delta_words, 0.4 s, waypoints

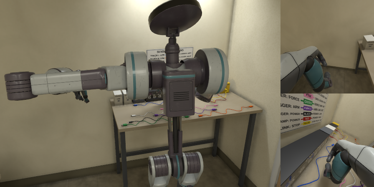R 180 704 1844, -7 98 19, 93 -1 37, 0, tips 24 45 133, 27 71 136, 9 54 93. L -403 601 1428, 18 97 18, 72 0 -70, 11, tips 24 -36 134, 26 -81 135, 8 -54 93. Base. Camera 817, -1 36 93, 100 2 0

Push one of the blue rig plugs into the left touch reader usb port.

R right 1 ccw 1 open 1t500500500i500500500m500500500 L right 1 up 1 away 1 tipaway 0 open 1t500501500i500500500m500501500 B470549537
